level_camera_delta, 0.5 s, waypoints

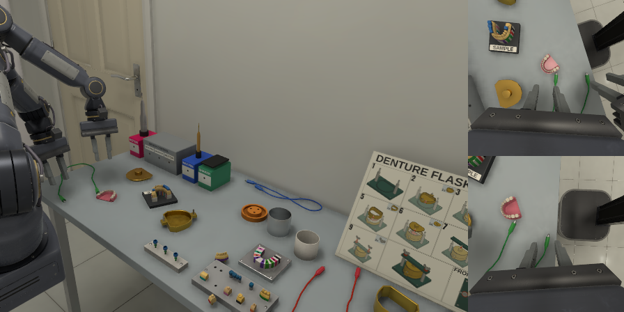R -521 569 1001, 26 95 -15, -51 0 -86, 35. L -408 529 1093, 14 95 -26, -89 0 -46, 28. Base. Camera 647, 2 42 91, 100 -5 0

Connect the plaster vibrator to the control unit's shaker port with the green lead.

R499522499501512500496 B500500500
